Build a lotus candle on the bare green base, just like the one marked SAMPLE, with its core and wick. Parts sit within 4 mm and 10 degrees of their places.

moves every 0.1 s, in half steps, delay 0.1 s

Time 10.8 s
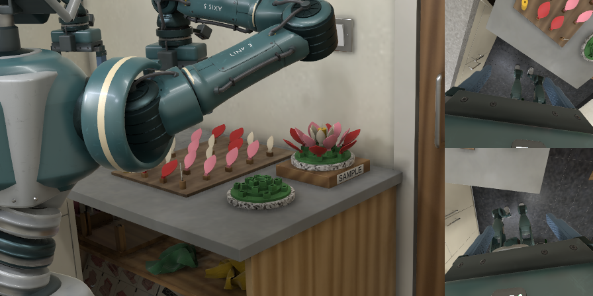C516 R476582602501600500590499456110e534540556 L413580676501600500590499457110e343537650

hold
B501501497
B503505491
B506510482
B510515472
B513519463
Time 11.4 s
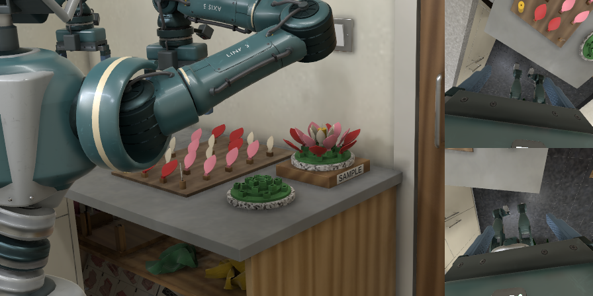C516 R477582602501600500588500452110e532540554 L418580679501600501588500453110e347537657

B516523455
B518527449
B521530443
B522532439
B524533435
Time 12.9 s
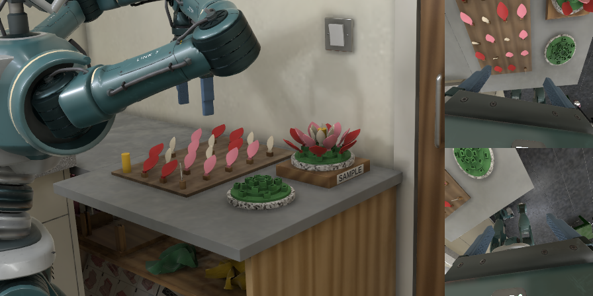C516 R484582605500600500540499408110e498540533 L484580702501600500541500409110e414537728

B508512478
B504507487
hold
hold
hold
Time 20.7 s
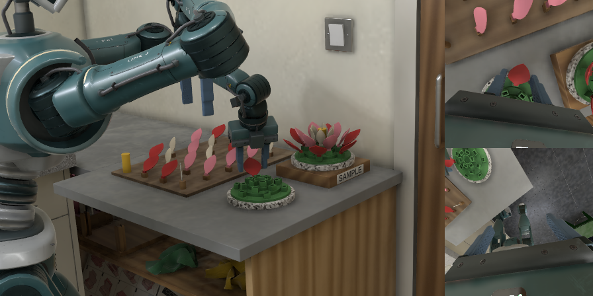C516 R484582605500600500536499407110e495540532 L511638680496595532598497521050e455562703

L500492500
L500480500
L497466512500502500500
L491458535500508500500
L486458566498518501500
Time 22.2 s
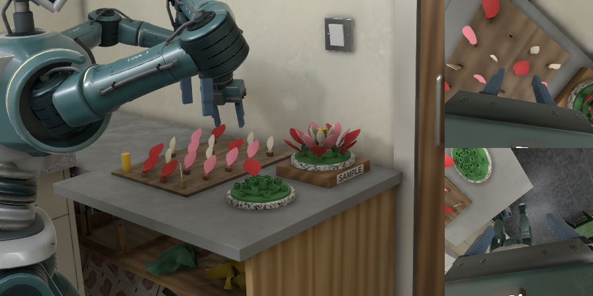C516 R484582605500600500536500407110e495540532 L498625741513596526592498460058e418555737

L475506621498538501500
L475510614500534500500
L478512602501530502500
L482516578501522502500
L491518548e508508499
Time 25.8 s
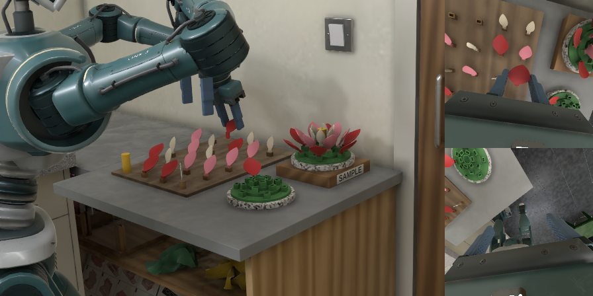C516 R484582605500600499536499407110e495540532 L504621710523595521568500427043e428552731

L560508385501502497500
L569514390501502497500
L574520397501504497500
L573532414
L565542436500502496500
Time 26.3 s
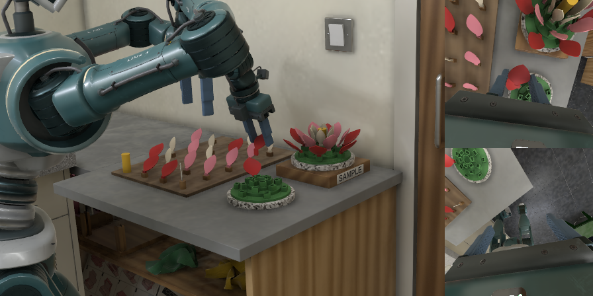C516 R484582605500600500536499407110e495540532 L522625680525594522566500425043e451556709

L545542463
L522534486
L506518499
L501506502
hold
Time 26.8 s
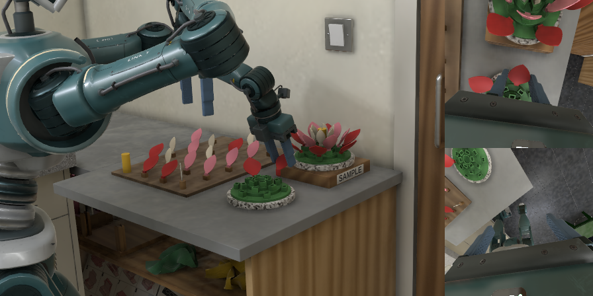C516 R484582605500600500536499407110e495540532 L530633673527594521566498425043e455562702

hold
L499502503501502502500
L498504505503502503500
L499506503
L500508500
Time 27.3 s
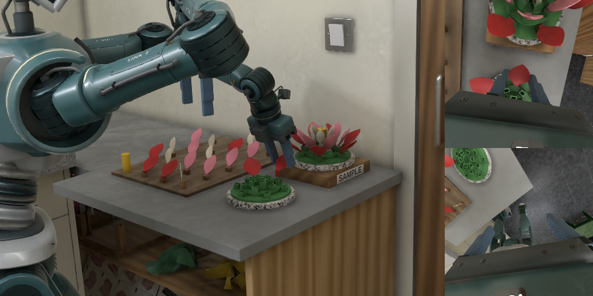C516 R484582605500600500536499407110e495540532 L530634674526594522565500424043e455562702

L500512500
L500514500
L500516500
L500514500
L500508500
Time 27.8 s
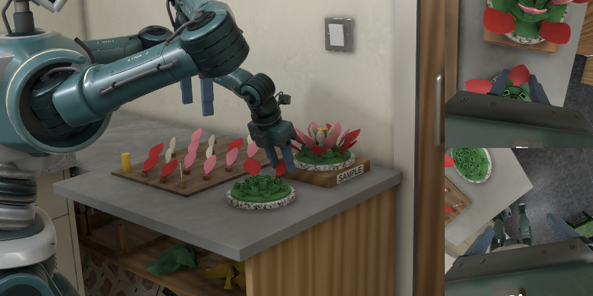C516 R484582605500600500536499407110e495540532 L530638674526594523565500424043e456564701

hold
hold
L500502500500500500510
L500502500500500500507
hold
hold
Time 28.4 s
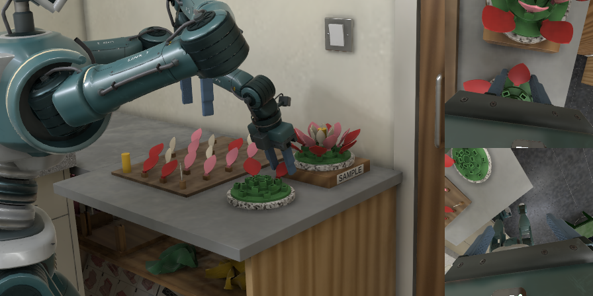C516 R484582605500600500536499407110e495540532 L530638674526594523565500424050e456564701

L500492500
L500478500
L487462506498500501500
L463452516497500503500
L438454539494498507500e460458562
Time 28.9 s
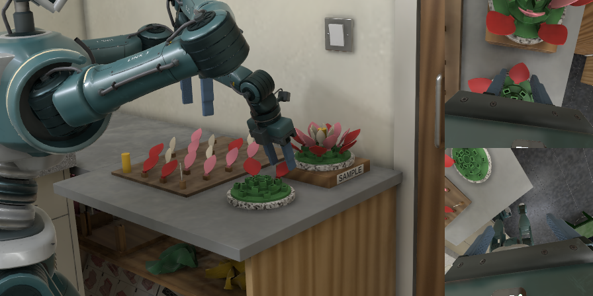C516 R484582605500600500536500407110e495540532 L528632674525594522565500424050e453560705

L419466563492496510500
L416480586489496514500
L426490603487496515500
L440498615487496515508
L450502619487496515500
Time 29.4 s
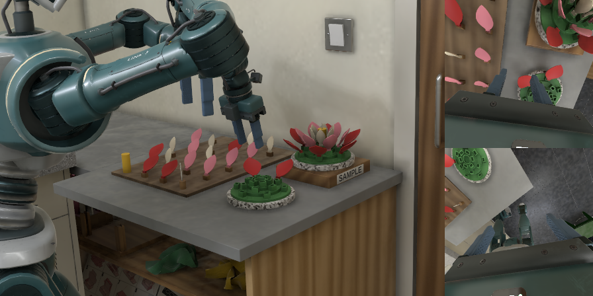C516 R484582605500600500536500407110e495540532 L508626696515598513567500426050e434555727

L463504622489496514500
L475508625489496514500
L488512619489496514500
L498514608490496511500
L504516582494498507500
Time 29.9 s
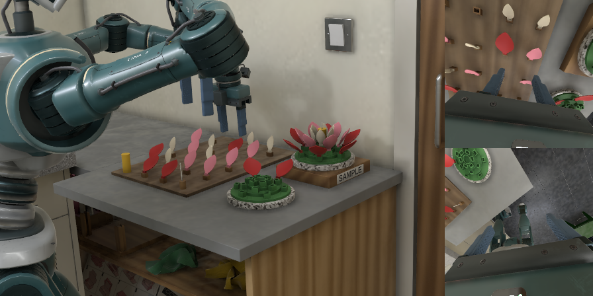C516 R484582605500600500536500407110e495539532 L500628729502600502570500429058e426561734

L505518550497498503500
L503514525
L502506510
hold
hold
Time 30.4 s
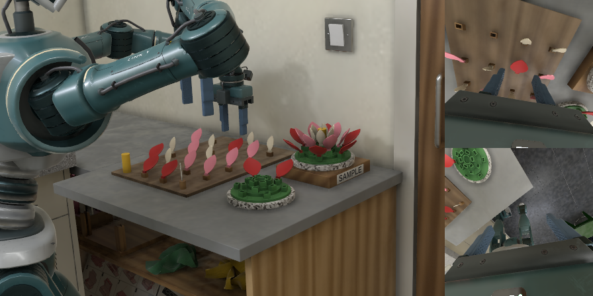C516 R484582605500600500536499407110e495539532 L501631739500600499571500430058e427563733

hold
hold
L499516498e504500498
L499532498
L499542498
L498542501
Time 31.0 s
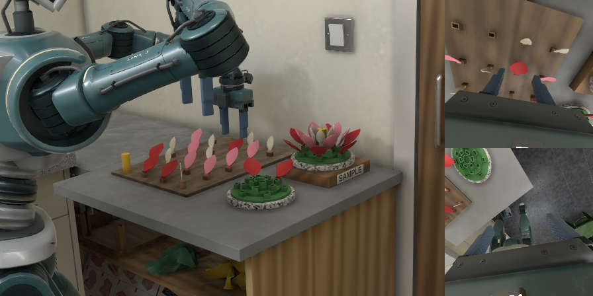C516 R484582605500600500536499407110e495539532 L501635738500600500571500430058e428565732

L498532501
L500520500502500499481
L500510500
hold
hold
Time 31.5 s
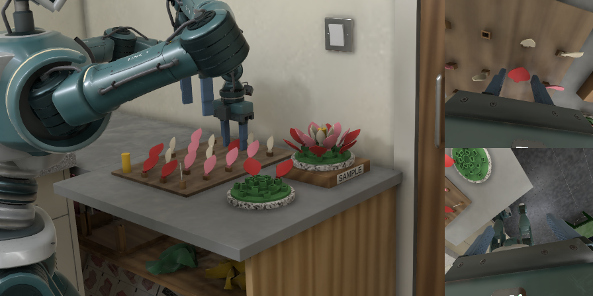C516 R484582605500600500536499407110e495539532 L501642739500600501571500429044e429567732

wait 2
L500498500
L500492500
L500484500500498500500
L501468497500494500500
L502456490500486500500
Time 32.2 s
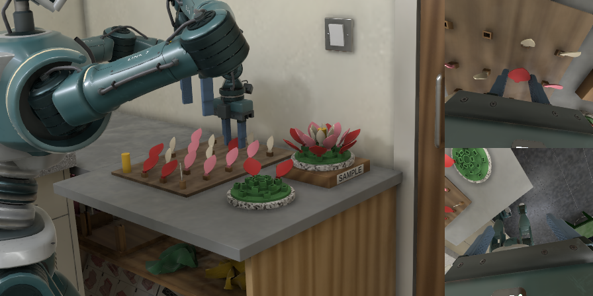C516 R484582605500600500536499407110e495539532 L501639739500600501572500430043e428565732

L504448474500462500500
L508446455500436500500
L513454435503416501500
L515464421503404501500e519468483
L514474415502400499500e523468479
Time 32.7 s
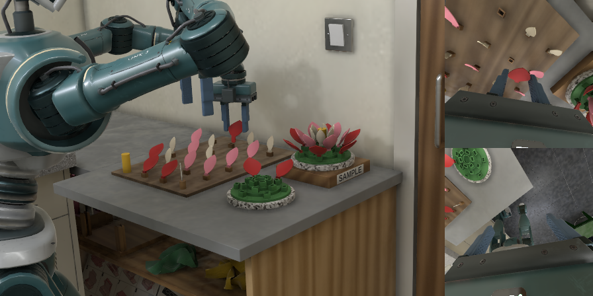C516 R484582605500600500536499407110e495539532 L503626727500600502597501477043e430557731

L514480415502398499500
L515488412502396499500
L515492410503396501500
L514494408503398501500
L516496409502398499500
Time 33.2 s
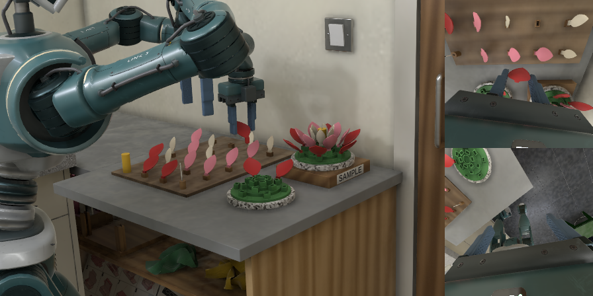C516 R484582605500600500536499407110e495540532 L507622702498600503574500567043e439552722

L516498409502396499500
L515500410501396502500e540488452
L515502410501398502500e538486448
L516504409500398500500
L516506409500396500500
